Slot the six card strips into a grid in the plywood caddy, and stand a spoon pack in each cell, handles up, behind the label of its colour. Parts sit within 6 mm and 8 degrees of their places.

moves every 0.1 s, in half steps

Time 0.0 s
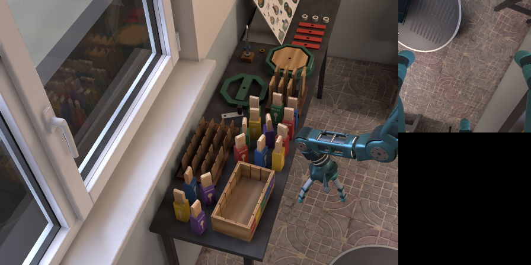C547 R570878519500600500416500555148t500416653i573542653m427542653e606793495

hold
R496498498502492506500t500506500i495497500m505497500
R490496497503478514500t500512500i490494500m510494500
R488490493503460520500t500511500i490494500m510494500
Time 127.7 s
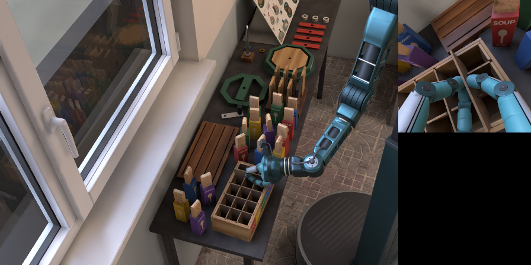C547 R509856523443574535582555516002t500492652i510506653m493504653e598793547

R494500504477500453500i495497497
R494500502477500451500
R494504502477498453500m504498498
R494506502477498455500
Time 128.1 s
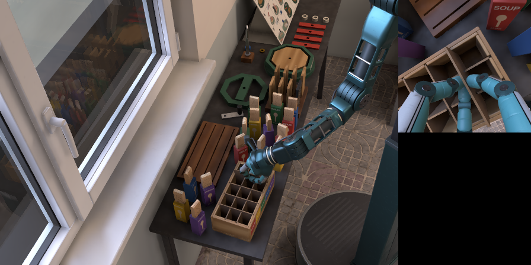C547 R509857523472594521596527510002t500492652i511506653m493504653e594793549

R496508502480500459500t500502499
R496508500484500465500i495497498
R498506500489500477500
hold
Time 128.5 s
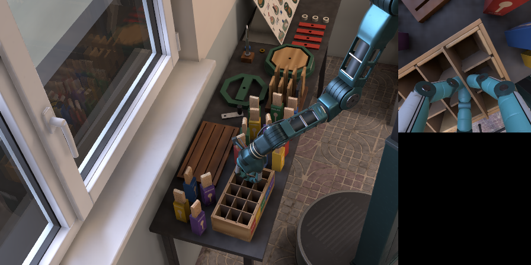C547 R508859523495599510600504508002t500492652i511506653m493504653e586790549

hold
hold
hold
hold
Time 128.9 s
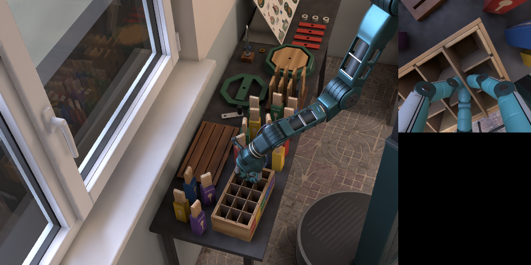C547 R508859523496599510600503508002t500492652i511506653m493504653e586790549

Rt500500499i496498498m501499499
R500498500t500497500i499500498m497502499
Rt500495501i501501499m495503500
Rt500495501m494503500
Rt500495501i501501500m494503501
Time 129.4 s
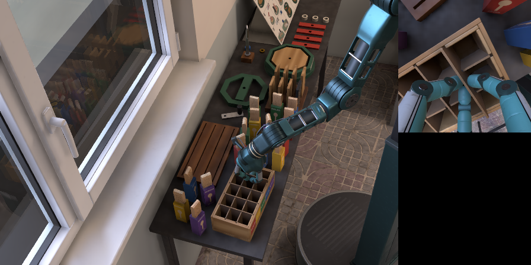C547 R509859523496599510600503508007t500489652i512507652m491505651e586790549

Rt500495501m494504502
R500494500t500494501
R500488500t500494502m493504503
R500484500m494504503
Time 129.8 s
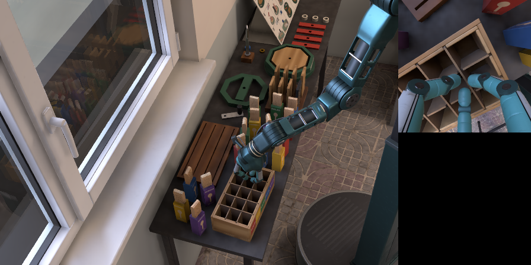C547 R509858523496599510600503508012t500485652i513507652m488507652e586790549

R500484500m495503502
R500488500t500501500m499501500
Rt500502500m503499499
Rt500502499
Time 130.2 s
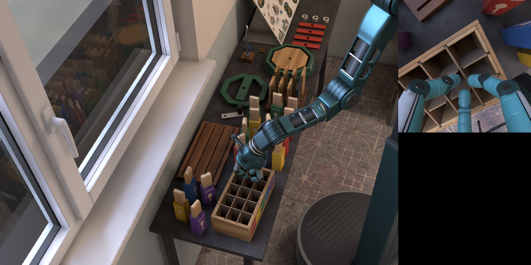C547 R509855523496599510600503508014t500484653i513507652m486508653e587790549

R500500500
R500496500t500498500i503502500m499501500
R500476500500502502500t500492500i508504500m493504500
R502450500500506502500t500487500i512507500m488507500
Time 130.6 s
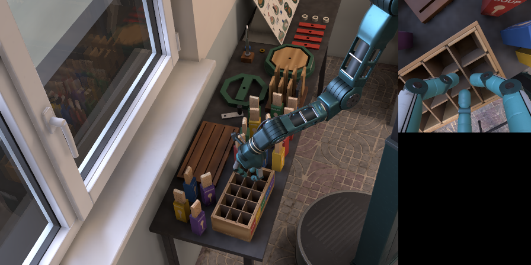C547 R508852523495599510600504507023t500480652i517510652m483510653e587790549

R506424504498516502500t500487500i511507500m489507500
R515410515498524502500t500492500
R540422536496532504500
R565448560496538504500
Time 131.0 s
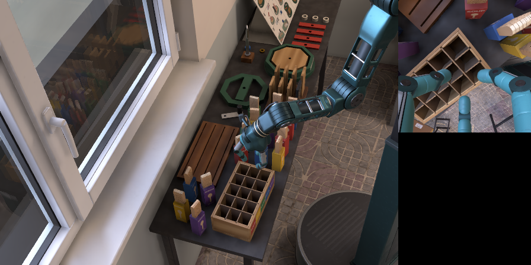C547 R514836528494600508599507488044t500469652i526515652m474515653e591792551

R582474577496542504500
R587490581494542506500
R583500579494536506500
R574506571496530504500
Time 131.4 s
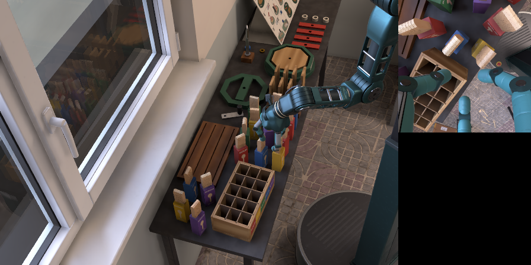C547 R531834544491600505592510462045t500469652i527515652m474515653e607796560

R555514551498520502500
R536520534500510500500
R519514517
R506506506
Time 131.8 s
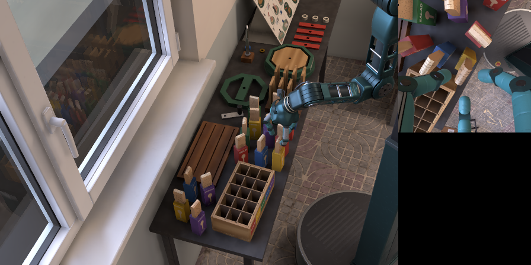C547 R538836550491600505589510455045t500469652i527515652m474515653e617796565

hold
hold
R500510500500502500500t500503500i498499500m503498500
R502522500t500505500i496498500m505497500
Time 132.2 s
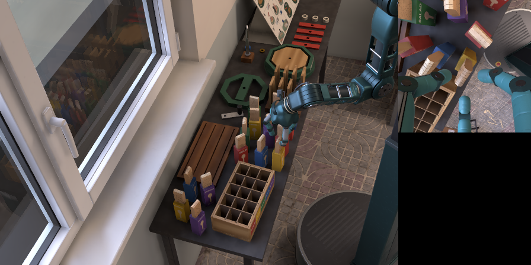C547 R538837550491600505589510455043t500470652i526515652m474515653e617796565

R502532500t500505500i496498500
R500532500498500500500t500505500i496498500m505497500
R500526500t500505500i496498500m505497500
R500516500t500505500i496498500m505497500
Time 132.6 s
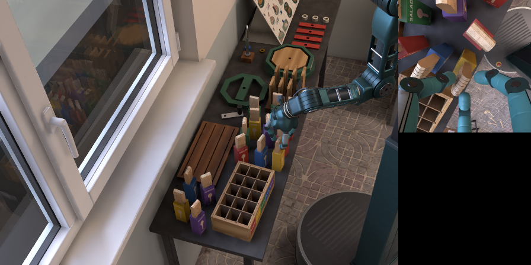C547 R538844550492600504589509454029t500478652i521512652m481511653e618796565

R500506500t500505500i496498500m505497500
Rt500505500i496498500m505497500
Rt500499500i496498500m500500499
Rt500502499i499500500m502499499
Rt500507497i494497497m508495496
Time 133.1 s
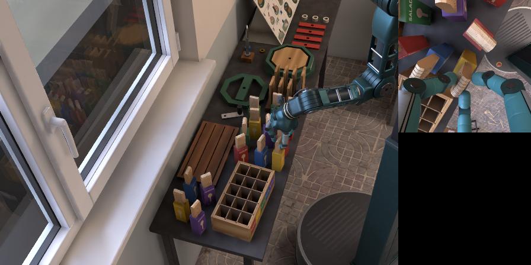C547 R538844550492600504589509454024t500479653i517510653m483510653e619796565

Rt500513495i489494494m514492493
Rt500515493i485491491m517490490
Rt500515493i488493493m515491492
Ri491494495m513492493
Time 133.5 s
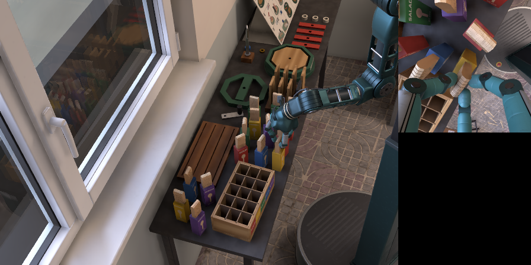C547 R538844550492600504589509454016t500480653i513507650m488507651e619796565

Ri492494496m511492494
R500496500i492494496m511492494
R500474500i492494496m510492494
R500446500i493494496m510491494
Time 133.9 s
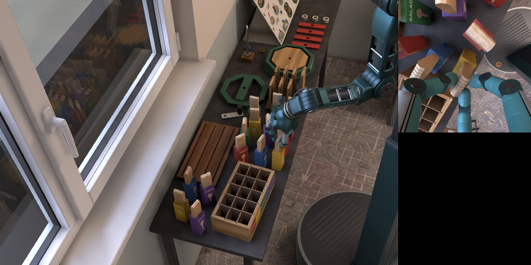C547 R538842550492600504589509454016t500480653i513507650m488507651e619796565

R498412498i493493496m510491494
R494390492i493493496m510491494
R480390465500498500500i493493496m509490494
R464410434i494493495m509490493
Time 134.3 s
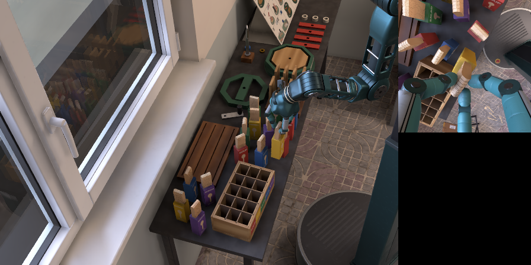C547 R537825549491600504589510454016t500480653i512507650m488507651e611796562

R448444405502498498500i494492495m509490493
R441476388i494492495m509489493
R437494380500498498500t500516493i495492496m508489494
R437498380i495492496m508489494
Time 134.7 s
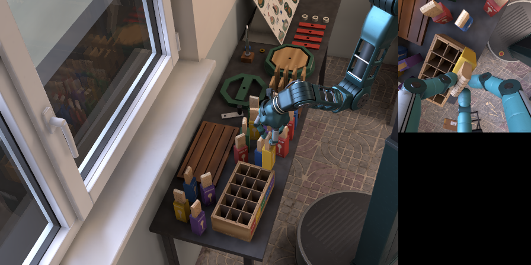C547 R525815526492600505589509456015t500480653i512507650m488507651e592792548

R437498380498498500500t500516492i495492496m508489494
R439498384498498502500i495492496m508489494
R442502392498498502500i496492496m507489494
R450508407i496492496m507488494
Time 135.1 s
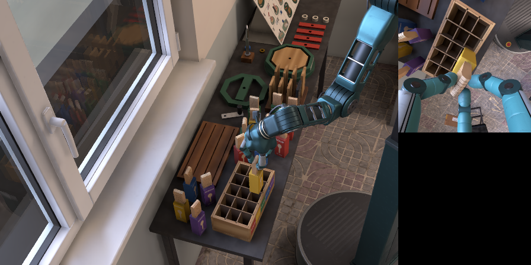C547 R512815502492600505590509457016t500480653i513507650m488507651e579782532

R466516434t500517492i496491497m507488494
R480520463i497491497m507488494
R491516485i497491497m507488494
Ri497491497m506488494
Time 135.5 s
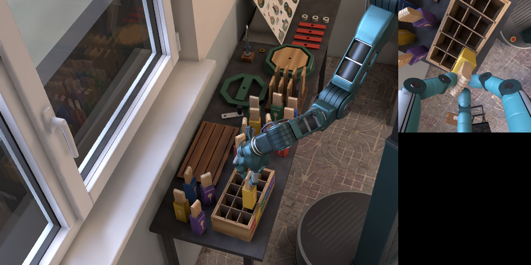C547 R507818492492600504590509457016t500480653i513507650m488507651e575776526

Ri497491497m506488494
Ri497491497m506488494
R500502500500498500500i498491497m506488495
R500504502498496500500i498491497m506488495
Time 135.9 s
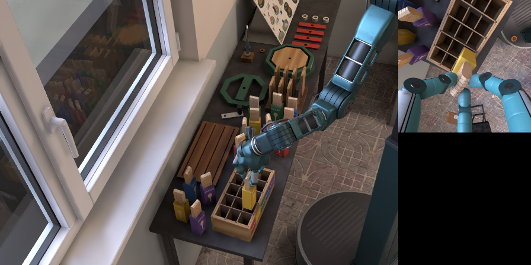C547 R507819492492600504590509458016t500480653i513507650m488507651e575776526

R500506504496494500500i498490497m506488495
R500508504496494500500i498490497m506488495
R502508502i498490497m506488495
R502506502i498490497m506488494
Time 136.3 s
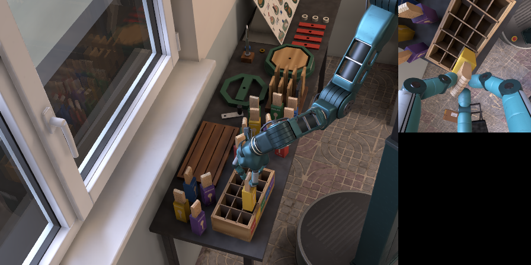C547 R507820492492600501592508461016t500480653i513507650m488507651e576778528

Ri498490497m506488494
Ri498490497m506488494
R500500500i498490497m506488494
Ri498491497m506488495
Rt500518491i498491497m506488495
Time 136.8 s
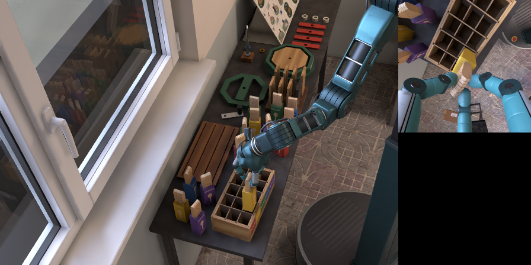C547 R507821492492600501592508461016t500480653i513507650m488507651e576778528

R500500500i498491497m506488495
R500502502i498491497m506488494
R502502502500498500500i498490497m506488494
R502506502i498490497m506488494
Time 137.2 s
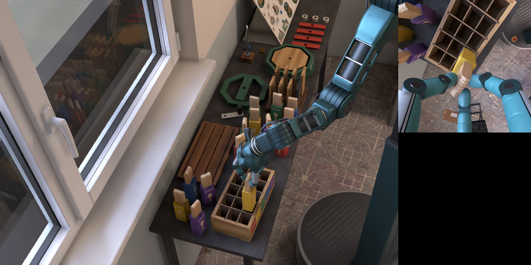C547 R507821493492600501592508461016t500480652i513507650m488507651e576778528

R500508502i498490497m506488495
R500510502i498490497m506488495
R500508500i498490497m506488495
Ri498490497m506488495
